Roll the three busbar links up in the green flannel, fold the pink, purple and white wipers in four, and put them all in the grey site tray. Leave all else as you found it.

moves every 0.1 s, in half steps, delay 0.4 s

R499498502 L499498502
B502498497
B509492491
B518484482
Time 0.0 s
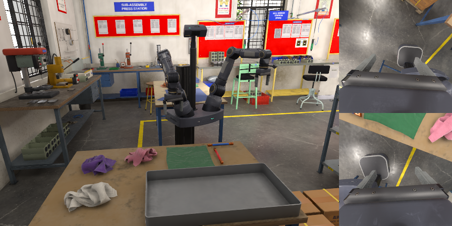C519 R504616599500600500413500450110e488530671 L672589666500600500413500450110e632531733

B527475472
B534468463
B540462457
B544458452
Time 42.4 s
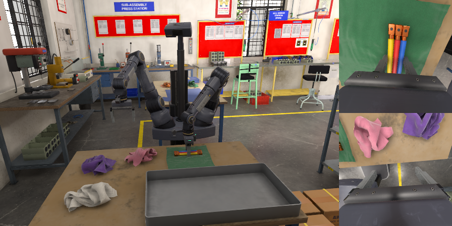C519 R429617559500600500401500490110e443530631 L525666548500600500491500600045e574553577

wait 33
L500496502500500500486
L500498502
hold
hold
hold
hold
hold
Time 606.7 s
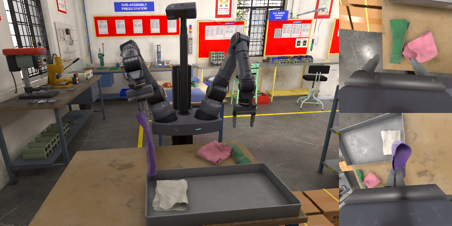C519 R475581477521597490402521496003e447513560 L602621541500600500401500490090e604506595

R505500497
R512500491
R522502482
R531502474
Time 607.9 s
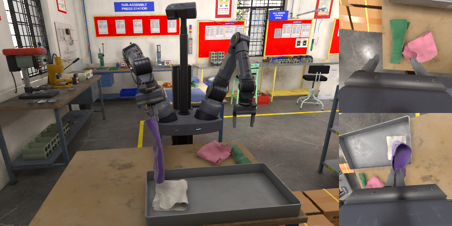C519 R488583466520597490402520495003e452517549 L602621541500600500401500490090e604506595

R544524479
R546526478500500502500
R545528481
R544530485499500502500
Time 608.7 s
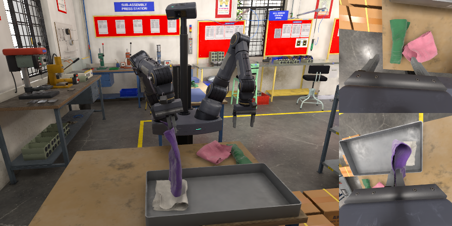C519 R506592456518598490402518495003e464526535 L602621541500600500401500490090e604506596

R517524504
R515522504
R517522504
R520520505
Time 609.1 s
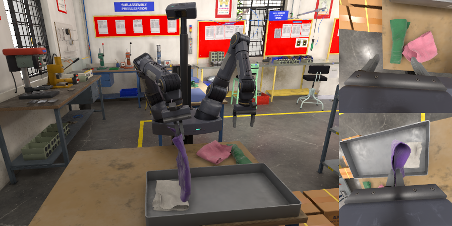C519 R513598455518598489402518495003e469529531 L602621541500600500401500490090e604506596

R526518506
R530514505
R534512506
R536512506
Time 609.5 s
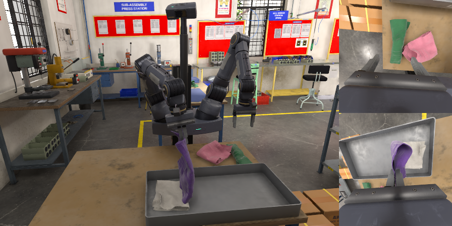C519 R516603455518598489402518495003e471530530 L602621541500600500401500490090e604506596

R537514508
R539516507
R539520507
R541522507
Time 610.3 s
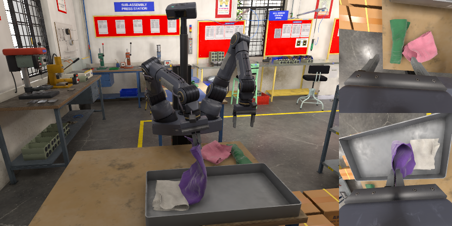C519 R532610457518598489402518495003e479534527 L602621541500600500401500490090e604506596

R541530507
R541532507
R541532507
R539532507
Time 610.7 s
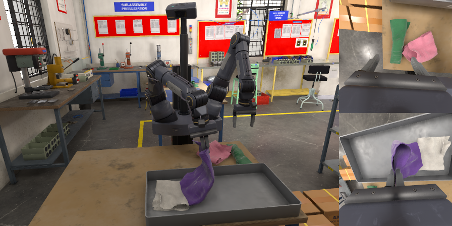C519 R541616458518598489402518495003e485537526 L602621541500600500401500490090e604506596

R539532507
R537532508
R537534508500500498500
R536532506
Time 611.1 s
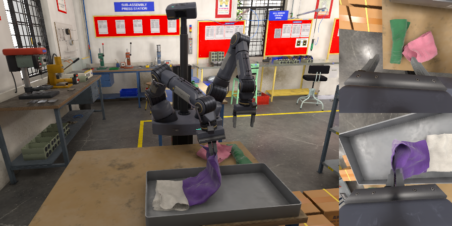C519 R549623458518598489402518495003e491541524 L602621541500600500401500490090e604506596

R536530506499500496500
R536528506
R539530507501500496500
R543530506501500496500
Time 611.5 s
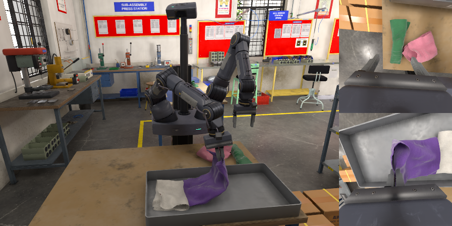C519 R557630459519598489402518495003e497546523 L602621541500600500401500490090e604506596

R541528507501500494500
R534524506
R524520506499500496500
R517514504
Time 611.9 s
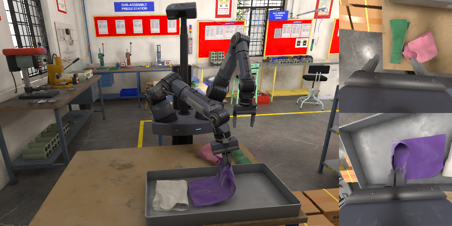C519 R565637460521597490402521495003e503552522 L602621541500600500401500490090e604506596

R509504502500500498500
hold
hold
hold
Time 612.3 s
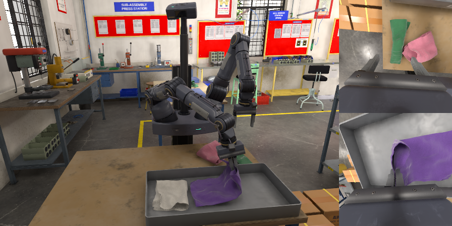C519 R572642461524597490403524496003e508558521 L603621541500600500401500490090e604506596

hold
hold
R494498501
hold
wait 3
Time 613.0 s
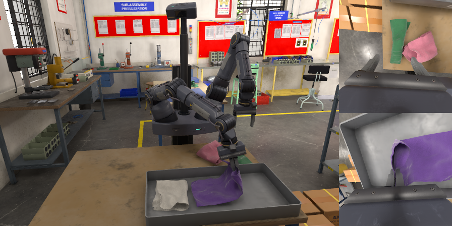C519 R573642461525596490403524495003e508559521 L603621541500600500401500490090e604506596

hold
R492496500501500498500
R485496497501500494500
R476496495502500489500
R472496494501500485500e450494481
R468496495503500485500
R464496494503500485500
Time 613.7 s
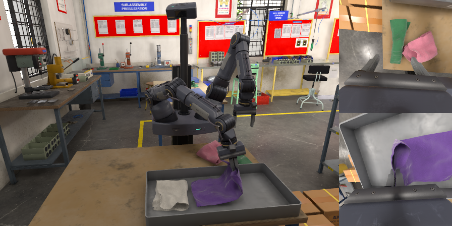C519 R573642461525596490403525495003e508559521 L603621541500600500401500490090e604506596

R464498496503498485500
R460500495501500485500
R458504498501500485500
R454508497501500487500
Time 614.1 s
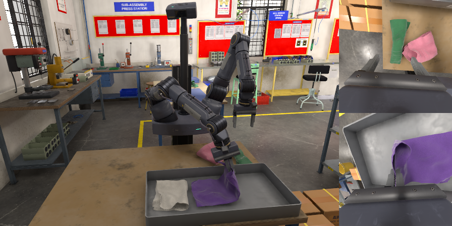C519 R567641459533594491406533496003e498557518 L602621541500600500401500490090e604506595

R456510498503500487500
R456510498503500487500
R460510497501500487500
R464512496500500490500
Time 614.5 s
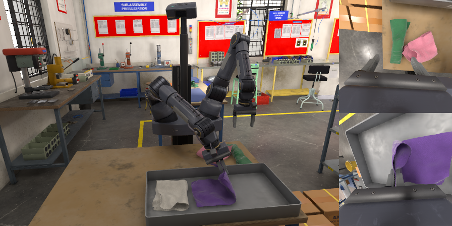C519 R560642458543590492410542496003e487556516 L602621541500600500401500490090e604506595

R469514499502500489500
R469516499502500489500
R469516499502500489500
R471518499500500492500
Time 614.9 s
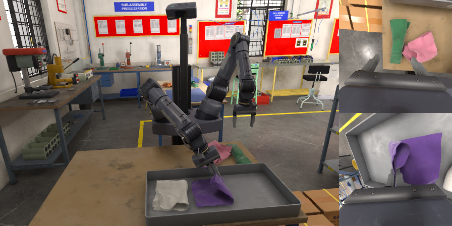C519 R551644457550586493414550497003e476558515 L602621541500600500401500490090e604506595

R471518499502500489500
R473518498502500489500
R471520499502500489500
R473522498500500490500
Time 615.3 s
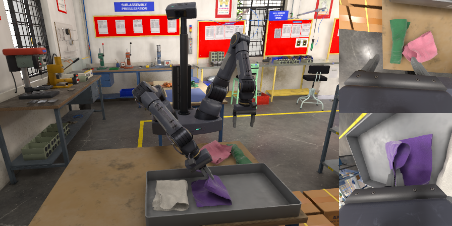C519 R546647457555583493417555497003e468562514 L602621541500600500401500490090e604506595

R477524499500500492500
R482524500501500494500
R486526501501500494500
R485524499501500494500
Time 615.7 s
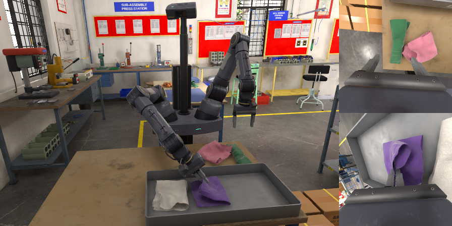C519 R539652456562578494421562497003e460567513 L602621541500600500401500490090e604506595

R490522500
R494514499500500498500
R497506503
hold
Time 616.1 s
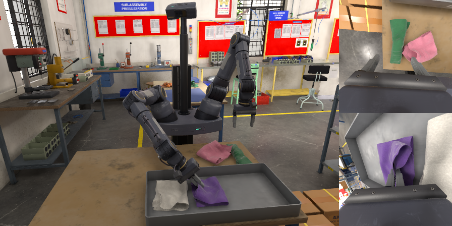C519 R535657456565576494424565498003e456574513 L602621541500600500401500490090e604506595

hold
hold
hold
hold
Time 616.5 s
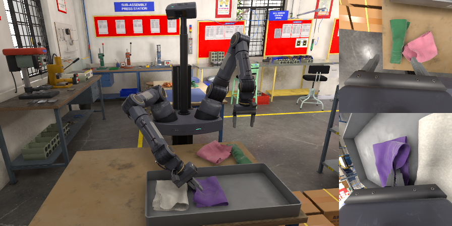C519 R534661455567574495426567498003e454577513 L602621541500600500401500490090e604506595

R500498502
R502498501
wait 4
R500500502500500500510 L499498502498500500496
R500500500500500500505 L500498500499500502492
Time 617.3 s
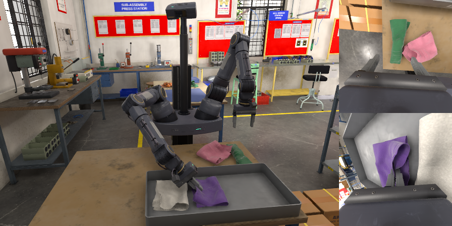C519 R534661455567574495426567498003e455577513 L602621541500600500401500490090e604506595

R500500500 L500498500497498503500
R500500500500500498509 L501500498497498505488
R500500500 L501500498496498507500
R498500500500500500500 L503500495494498508496
L501498494492496508500
L501498494492496510495
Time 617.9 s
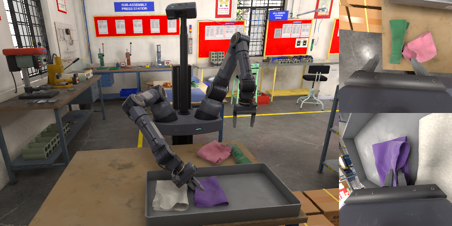C519 R534661455567574495426567498011e455577513 L602620540499600500401499490090e605506596

R494494501 L501498496492496510500
R485490499 L502498493490496511496
R475486500 L502498493490496511500
R467480500 L502498493490496511500
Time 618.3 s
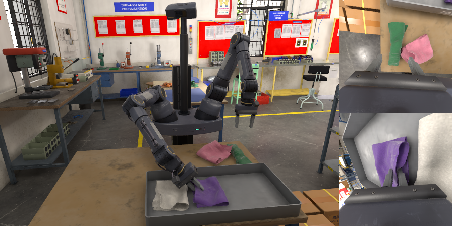C519 R534661455567574495426567498014e455578513 L603621539493600495401493488074e605506597

R463476501 L502500493490496511500
R461474499 L503500495490496511500
R463472501 L503500495492496510500
R466470504 L505500495492496510489
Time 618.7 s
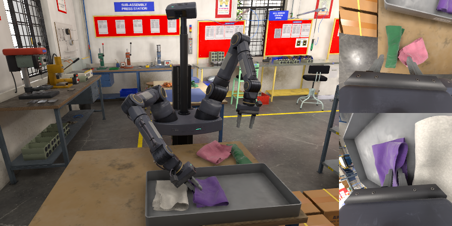C519 R531660455567574495426567498014e453577514 L603621538486598489402484486065e606506598

R467468508502500500500 L505502495490496511500
R467464510504502501500 L505504495491496513500
R468460514506502501500 L505506497491496513500
R467458516 L509508496489494513494
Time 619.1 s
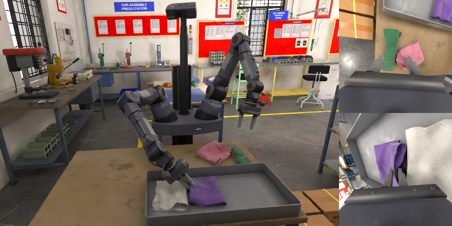C519 R525656455567574495426567498014e448573516 L604621536480596483404477484065e607506599

R470458520504500499500 L509510496489494513500
R470460520504500499500e474476519 L509510496489494513500
R470460520504500501500e474476521 L513512493487494513500
R470462520e476476520 L513512495487494513493
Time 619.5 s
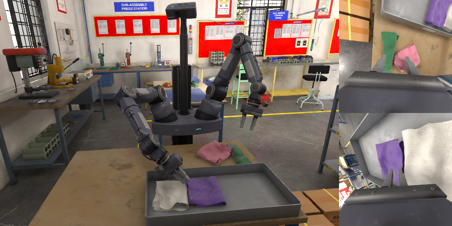C519 R518649456567574495426567499014e443567518 L605621535472593476407468483054e608507597

R468462522e477470524 L513514495487496515500
R469462524502500500506 L511514495489496515497
R467462526 L511514495489494515500
R466460529500498498500 L509514496489494513500
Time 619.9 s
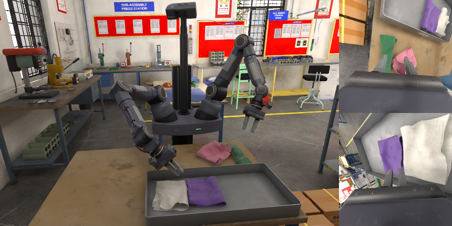C519 R512641459567574497426567502014e438561523 L607624533465588468411458482048e612509595

R463458534 L510516498489494513500
R465458533500498500505 L512516497489496513493
R467460533 L511514495489496513500
R467464533500498500500 L511514495489496513500
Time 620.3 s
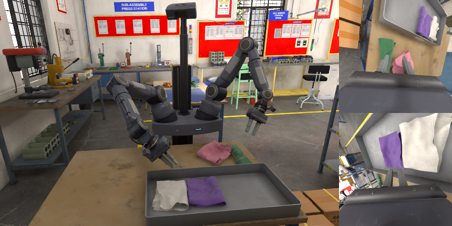C519 R505633464567575498425567503014e433554528 L610627532457581459417448483038e617513591

R467464533 L510512498490494511500
R469466532500498500505 L510510498492494508494
R472468529500496500500 L508510498492496508500
R476472527 L508510498494498508500
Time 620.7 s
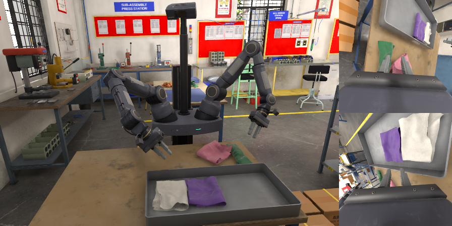C519 R497624471567574498426567502025e428547536 L612630530451572451424437485031e624518588

R479476524 L508508498496498507500
R482480521500498500505 L504506499495498505493
R487486513 L502504501
R492490510 L500502502499500502500
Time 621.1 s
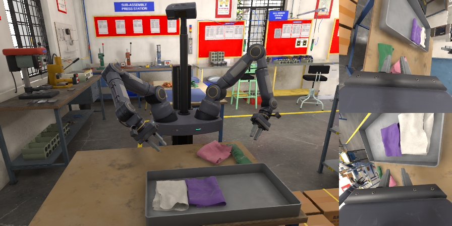C519 R491617477567574499426567500030e424541543 L614633529448565445429431487025e629522587

hold
hold
hold
hold
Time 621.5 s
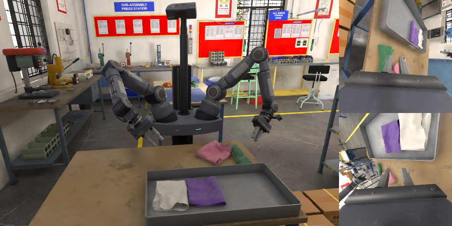C519 R487614480567574500426567499035e423538548 L615635529446561442431428488018e632526586

hold
L498500500
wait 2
L499498502
hold
B499500500
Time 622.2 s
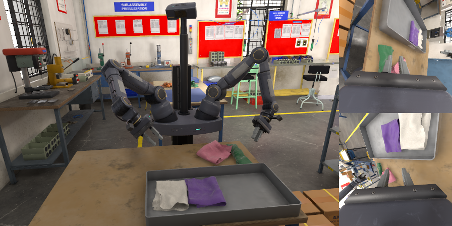C519 R487613481567574500426567499035e423537548 L616635529446561442432428488018e633526586

B491497500
B478493500
B462488499
B451486499
B445484499
B449484500
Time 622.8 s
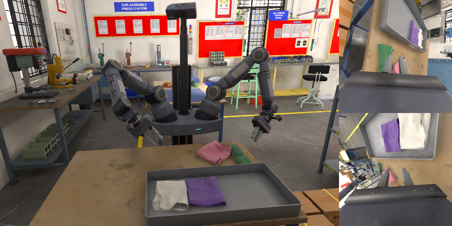C519 R487613482567575500425567500035e422537549 L615635529445561442432428488018e632526587

B456486499
B468490499
R501500498 B484496500
hold
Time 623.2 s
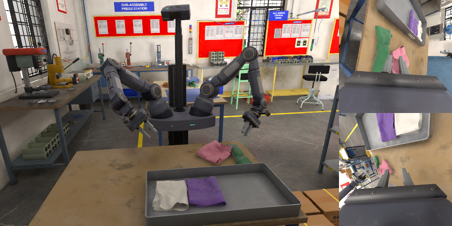C519 R477612503567574500426567499035e415537568 L606635551445561442432428489018e625526604

hold
hold
hold
hold
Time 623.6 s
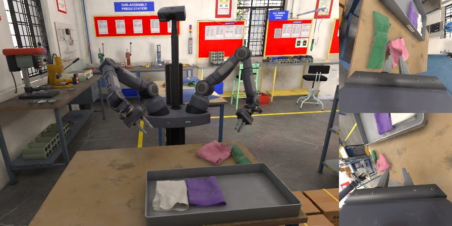C519 R472613514567574500426567500035e409537580 L601635561445561442432428489018e619526617

hold
hold
L498506499
L493512496
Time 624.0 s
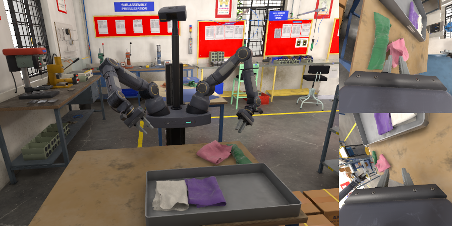C519 R473613513567574500426567500035e409537580 L602635560445561442432428488018e619526617

L487522491
L482532486
L479540482
L479542480
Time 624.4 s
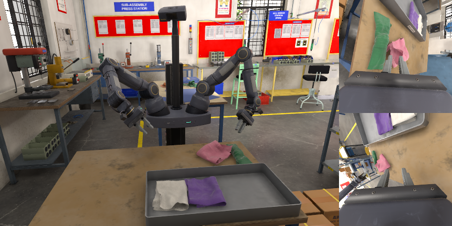C519 R473613513567574500426567500035e409537580 L601636560445561442432428488018e619526617

L479540480
L482536484
L485526489500498500500
L490518494
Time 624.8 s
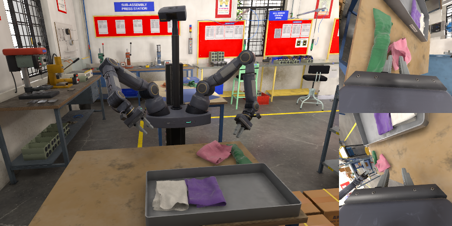C519 R473613513567574500426567500035e409537580 L598643557445561442432428489018e623531613

L495508497
hold
hold
hold
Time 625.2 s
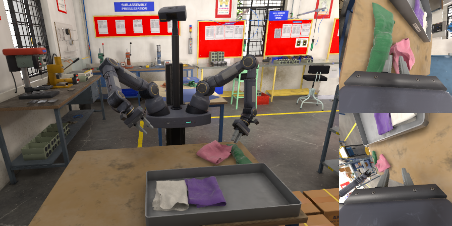C519 R473613513567574500426567500035e409537580 L595649553445561442432427488018e627539609

L498500500
L498502499
L495504497
L495504495
L493504496
L493506496
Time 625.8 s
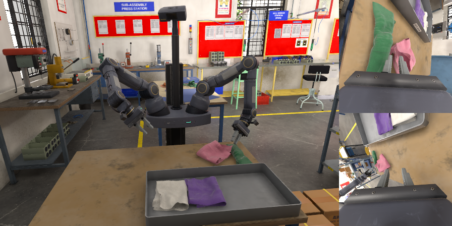C519 R473613513567574500426567500035e409537580 L594651553446561442432428488018e627540608

L493506496
L492506494
L494506493
L492506494
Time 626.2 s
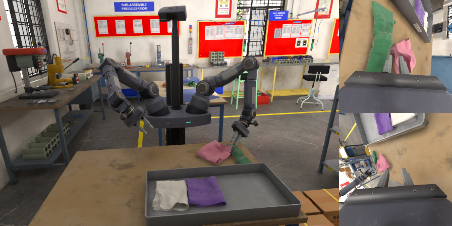C519 R473613513567574500426567500035e409537580 L593652552446561442432427488018e627541607

L493506496
L493506496
L495506495
L492506494
